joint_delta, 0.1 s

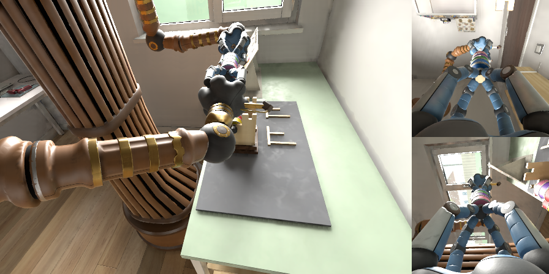R joints 94 57 -128 108 148 -55 115, 433 -126 335, 4 100 2, -75 4 -66, 21, tips 0 -19 179, 20 0 178, 1 22 179, -20 0 179. L joints -56 -19 52 110 103 -85 -127, 440 35 338, -5 -100 -2, 70 -2 -71, 16, tips 0 17 178, 17 -1 178, 0 -18 178, -18 0 179. Torso joints 542. Base. Camera 470 -690 602, -17 73 -66, 99 13 -11

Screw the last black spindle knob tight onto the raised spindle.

R499500500499501500501501t500499500i501500500m500501500r499500500 L500500500500500500497485t499485491i477502486m502521487r524498485 B500500500
